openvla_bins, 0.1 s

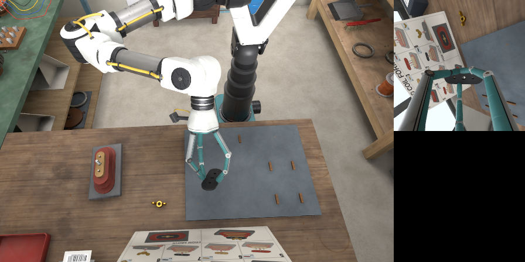R 19 129 685, 2 93 36, 76 -25 60, 21, tips 0 -2 199, 4 3 200, -37 21 199. Base. Camera 822, -3 -49 -87

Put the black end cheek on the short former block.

109 125 129 130 120 131 32 128 128 128 128 128 128 128 128 128 128 128 128
